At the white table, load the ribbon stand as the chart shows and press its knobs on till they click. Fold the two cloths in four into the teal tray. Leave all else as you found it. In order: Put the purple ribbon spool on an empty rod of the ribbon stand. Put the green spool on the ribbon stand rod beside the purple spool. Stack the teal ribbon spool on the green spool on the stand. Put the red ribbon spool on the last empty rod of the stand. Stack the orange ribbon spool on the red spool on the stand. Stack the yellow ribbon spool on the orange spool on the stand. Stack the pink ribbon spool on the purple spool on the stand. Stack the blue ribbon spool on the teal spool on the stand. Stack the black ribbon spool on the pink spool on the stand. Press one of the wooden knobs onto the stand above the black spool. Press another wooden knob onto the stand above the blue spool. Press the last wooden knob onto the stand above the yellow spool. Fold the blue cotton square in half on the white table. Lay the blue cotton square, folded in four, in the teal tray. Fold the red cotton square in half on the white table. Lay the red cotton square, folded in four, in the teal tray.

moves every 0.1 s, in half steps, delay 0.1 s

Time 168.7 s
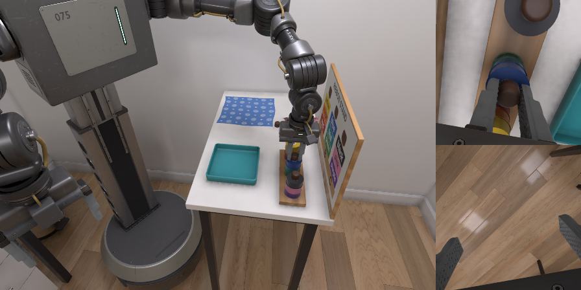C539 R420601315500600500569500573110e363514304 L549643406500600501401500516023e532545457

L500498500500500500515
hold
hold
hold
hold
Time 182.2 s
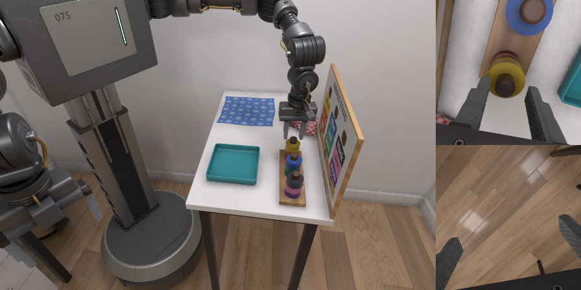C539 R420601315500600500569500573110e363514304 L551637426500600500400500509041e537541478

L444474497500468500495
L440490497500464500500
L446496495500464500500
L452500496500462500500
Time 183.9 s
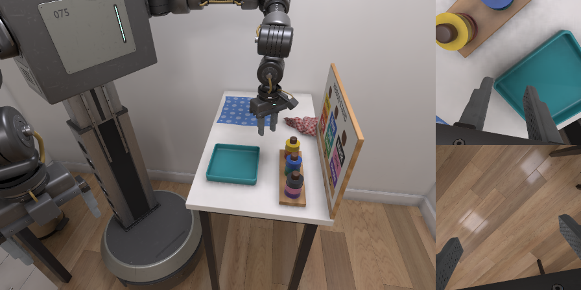C539 R420598315500600500569500573110e363511304 L529628425501600500411501455036e538535479

R498448500e498452500 L500448500e500452502
R500452500e500454500 L500452500e500452500
R500458500e502456500 L500458500e500456500
R500456500e500454500 L500456500e500456500
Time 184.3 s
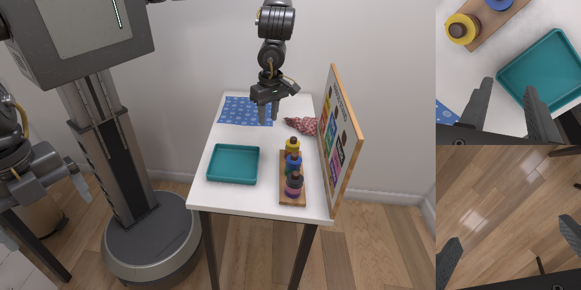C539 R420587315500600500569500573110e363501304 L529617425501600500411501455036e538525479

R500456500e500456500 L500456500e500456500
R500464500e502462500 L500464500e500460498
R500478500e502474498 L500478500e500474498
R500494500
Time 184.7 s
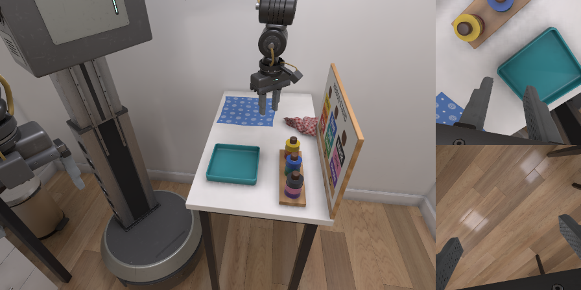C539 R420578315500600500569500573110e363492305 L529609425501600500411501455036e538516479

L500500500
hold
hold
hold
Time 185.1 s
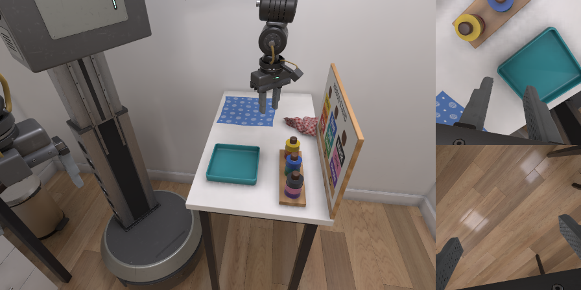C539 R420578315500600500569500573110e363491304 L529608425501600500411501455036e538514479

L498500500500498500500
L493504489496496500500
L486510470492492501500
L476518451486484500500
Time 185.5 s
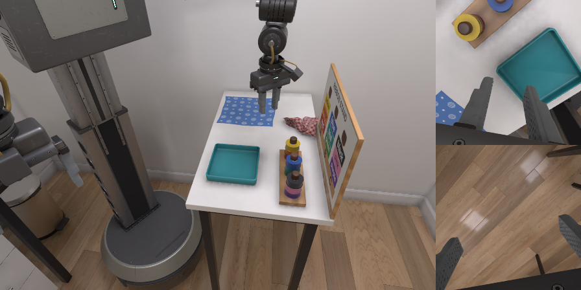C539 R420577315500600500569500573110e363490304 L528608424501600499411500454036e538515479

L465524429478476501500
L451528411471468504500
L439526394465458508500e489564476
L424524380460448515500e483580474
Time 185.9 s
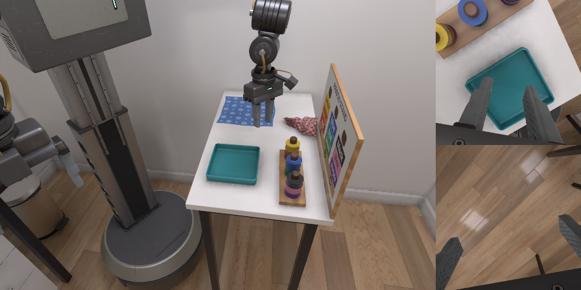C539 R420578315500600500569500573110e363490304 L521613410500599485420491441036e536522474

L415516372457438523500e477588473
L408506368454428532500e469596474
L407494371450416542500e462602479
L414484382451406552500e454608484
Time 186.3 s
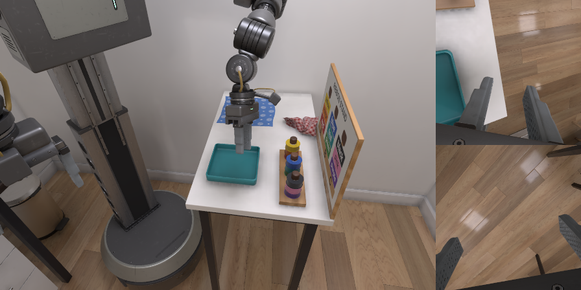C539 R420577315500600500569500573110e363490304 L504617384499590456456460420036e532539468

L425476394454398565500e443614489
L444472412456390575500e432616496
L464476437460382582500e423616502
L482484466465380586500e416610510
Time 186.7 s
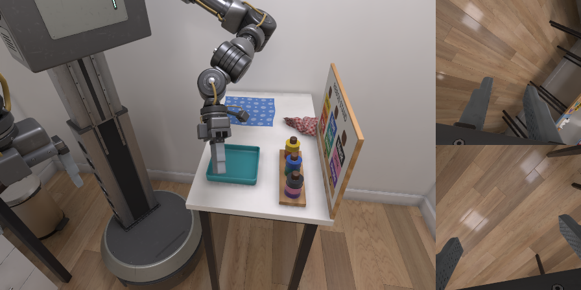C539 R420577315500600500569500573110e363490304 L488613361505571430538434435036e520562465

L499498492470378591500e409604517
L510516517474376592500e404596522
L513534542481376590500e404584524
L512550562487380585500
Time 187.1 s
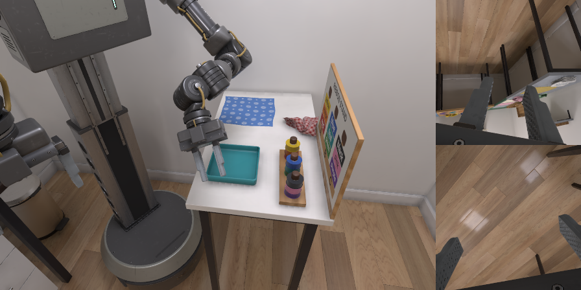C539 R420578315500600500569500573110e363490304 L487612358526566430596476513036e501584467

L506560577492382578500
L495566586497390570500
L487564587502400563500
L481560584505412553500
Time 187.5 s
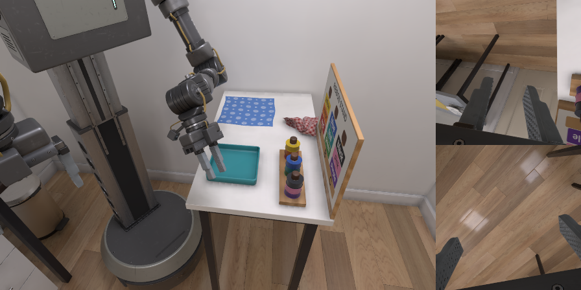C539 R420578315500600500569500573110e363490304 L488624373534581452552526581036e481598474

L476550576507426541500e447522520
L478542564508438533500e453516518
L482530546507456525500e464512512
L486518531506474515500e479506505
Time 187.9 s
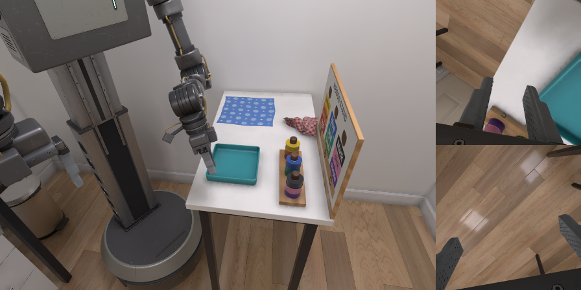C539 R420577315500600500569500573110e363490304 L483635389526593473491530595036e468603478

L492508513503488506500
L498502504
hold
hold
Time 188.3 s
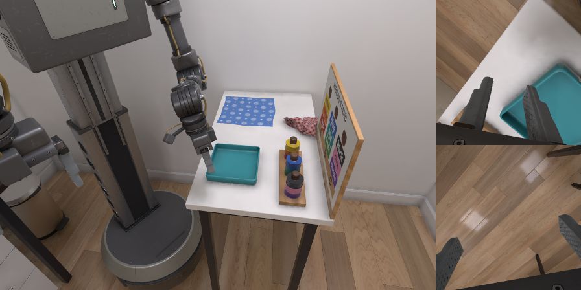C539 R420578315500600500569500573110e363490304 L481637393522595479478526594036e465604479

hold
B500500503
B500500512
B500500524
R504498502 L502500502 B500500535
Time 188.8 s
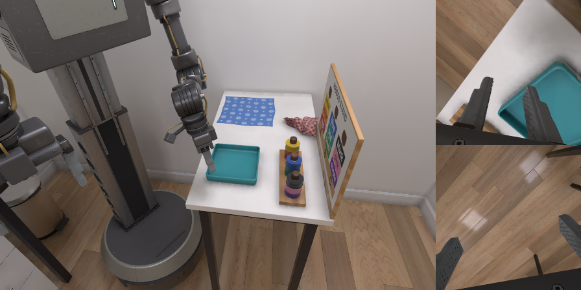C539 R423578315500600500567500574110e365490304 L483637395523595479476526593036e465604480

L504500502 B500500544
B500500552
R502500502 L502500502 B500500560
B500500567
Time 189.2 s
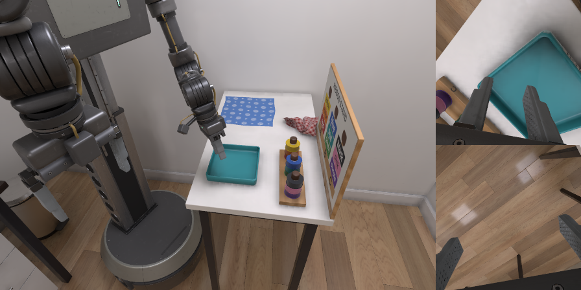C539 R443577322500600500556500583110e385490303 L491637409525595483463526589036e461604490

L500500502500498500500 B500500573
B500500575
R502498502 B500500578
B500500579
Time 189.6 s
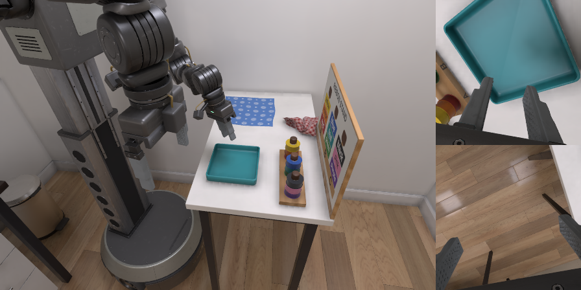C539 R471578338500600500536500593110e418490306 L498637434529595489443526578036e452604506

B500500577
B500500575
B500500571
B500500565
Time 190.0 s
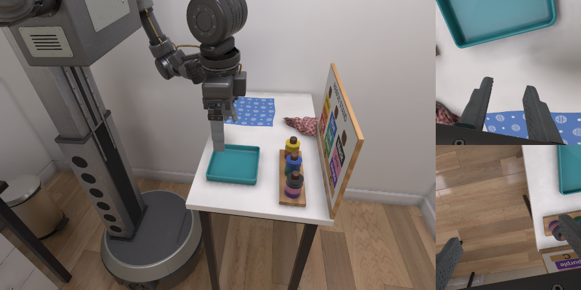C539 R496577361500600500514500599110e452490318 L500637460530595496427526563036e438604520

B500500557
R498500498 B500500550
B500500541
R498500498 L500498498 B500500530
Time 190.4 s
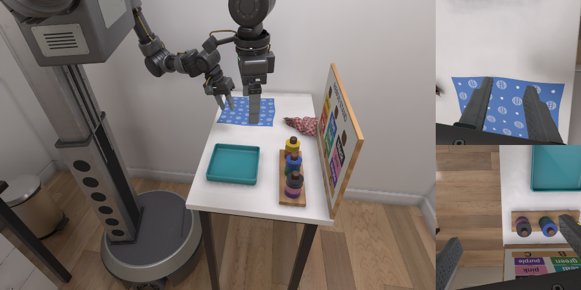C539 R510577381500600500497500600110e476490332 L498637480531595501417526550036e426604528

B500500519
B500500509
R499500496 L499500496500502500500 B507500509
B520500521
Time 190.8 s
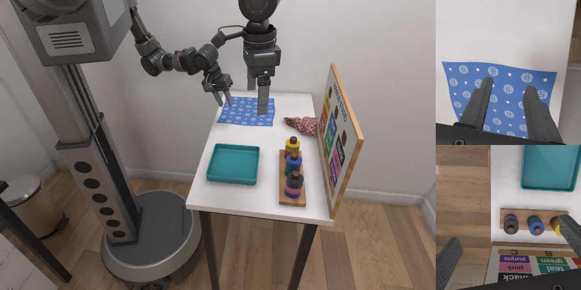C539 R514577387500600500492500600110e484490338 L497637485531595503415526545036e421604531

L504502502 B535501537
R515506508 B546502550
B554503558
R509504509 B554503557
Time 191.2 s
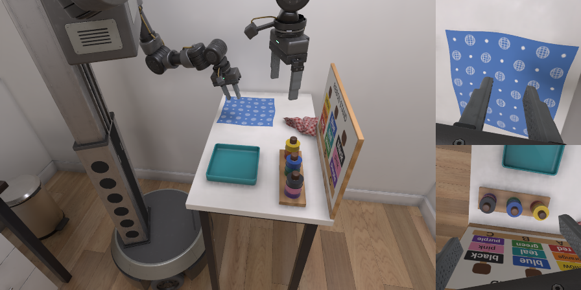C539 R537577405500600500479500598110e508490350 L508637500530595506410526535036e427604536

B549502551
B539502540
B525501527
L493496495
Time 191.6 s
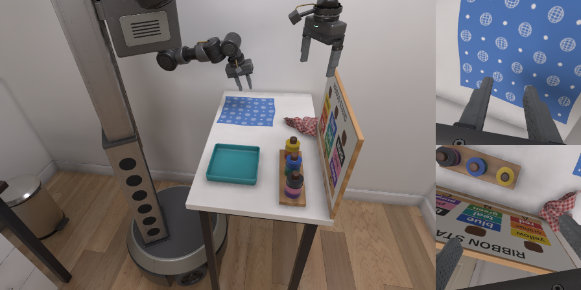C539 R563578432500600500465500594110e544490374 L520638522528595510406526522036e434604544

R493496493 L497496496
hold
hold
hold
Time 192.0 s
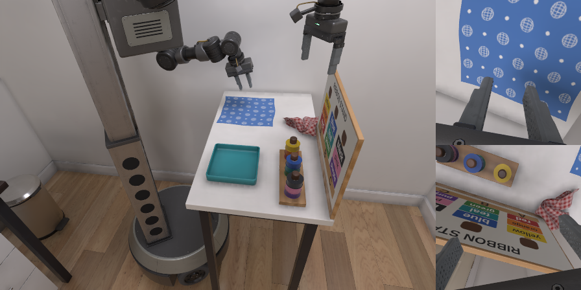C539 R563577432500600500465500594110e548490377 L520637521529595511406526521036e435604545

hold
L502502502
hold
hold
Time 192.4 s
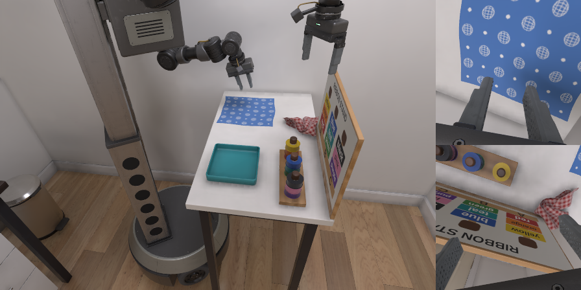C539 R564578433500600500465500594110e548490377 L521637522529595511406526521036e435604545

hold
R500502502500500500496
R497510512500496500500e502494512 L505504505
R492520519500490500488e505490523 L511506507500500502500
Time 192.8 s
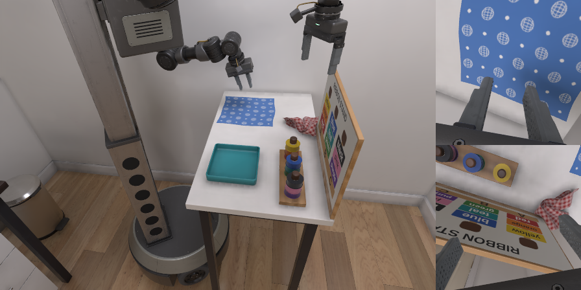C539 R563578433500600500465500594110e548491377 L521637522529595511406526521036e435604545

R482532530500486500500e512504536 L515508508500500504500
R477544539500482500489e517518540 L521512511499500506500
R471558551500476500500e522530553 L527516513499500506500
R468566559500470500488e522538563 L532518516499500506500
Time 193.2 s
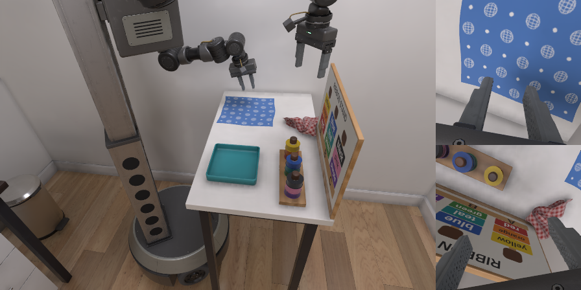C539 R559585440500600500454500589087e551491383 L524640524526596510405523521036e438604542

R466572562500470500500e521544571 L534520518499498506500
R466572566500470500489 L536518521499498508500
R464570566502468500500 L534518518499500508500
R466572562502468500493 L534518518499500506500
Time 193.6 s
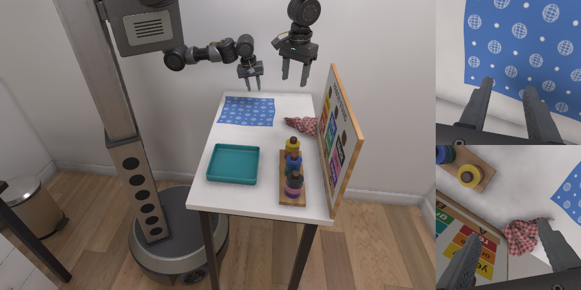C539 R552601453500600499435500576064e555500399 L532644528520597510404518520036e444603538

R470576561502470500500 L534520516499500506500
R477578558500470500494 L534518518499500506500
R483580556500470500500e495556574 L532518516499500508500
R487582555500470500495e489558569 L534518518499498508500
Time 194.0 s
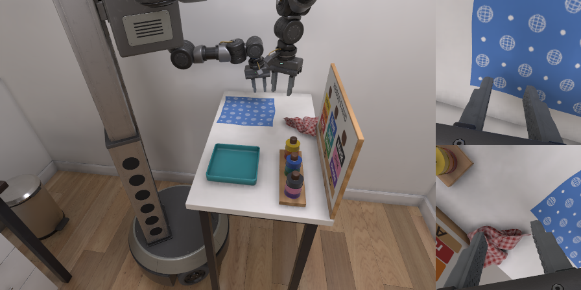C539 R547617466500600500420500560051e556513414 L539648531515598509403513520036e452600536

R489582555502470500500e486558567 L534520518499498506500e545476496
R489584553502470498495 L530522518499500508500e543478497
R487586553500470498500 L526528515497500510500
R489582555500472498495 L528526516495500507500
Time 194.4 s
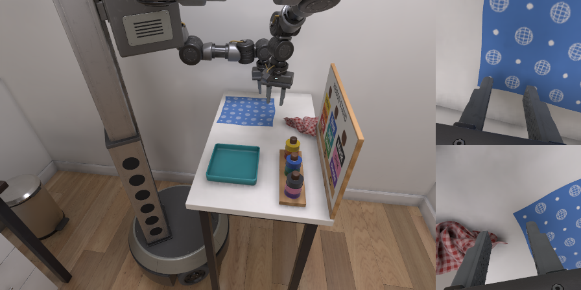C539 R544635477500600500408500540041e553525429 L546653535509599508402507519036e462595534

R489584553502472500500e466580550 L524532515495500509500
R488584549502474500500e461586541 L521532513495500509500
R492578531500482500500 L515530510497500508500
R496568514500492498500 L511526505498500504500
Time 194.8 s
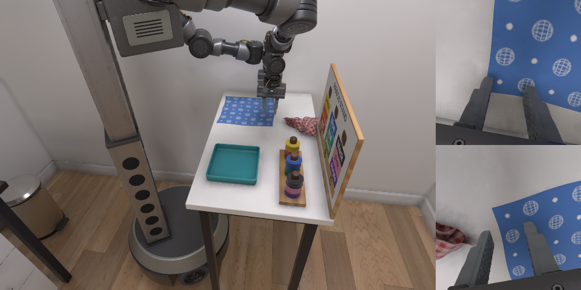C539 R542653488499600500402499522036e546541441 L551660538502600504402501519036e472589534

R500554504e475552503 L506520503
R500538500e482542496 L502514502500500500500
R500520498
L500502500
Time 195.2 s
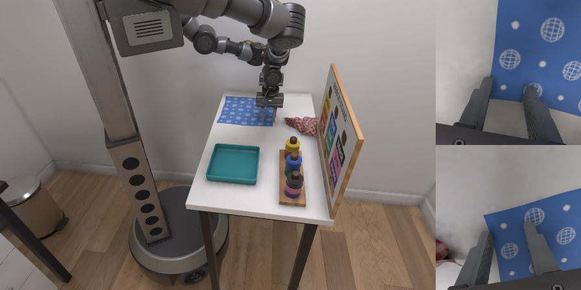C539 R542664489500600499402500520036e540552444 L552664539501600503402500519036e477585534

hold
hold
R500500500
R500502500 L500502500
R500504500 L500504500
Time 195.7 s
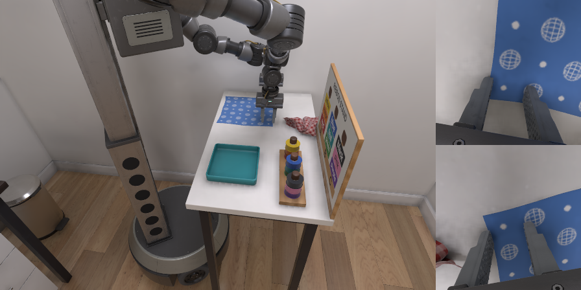C539 R542664489500600500402500520036e540553444 L552664539501600503402500519036e477585534

R500504500 L500506500
R498504500 L500506500
R498506500 L500506500
R500506498 L500506500
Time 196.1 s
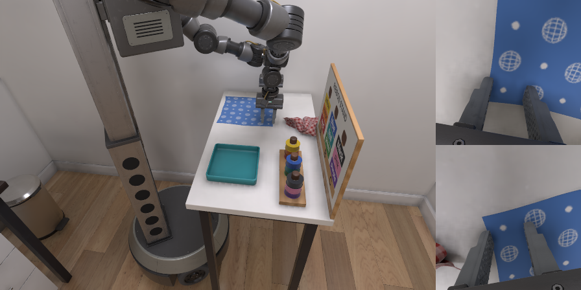C539 R542665489500600500402500520036e540554444 L552665539501600503402500519036e478584534

R500504498 L500508500500500500497
R500506500500500500497
L500506500
R500506500500500502494 L498506500500500500497
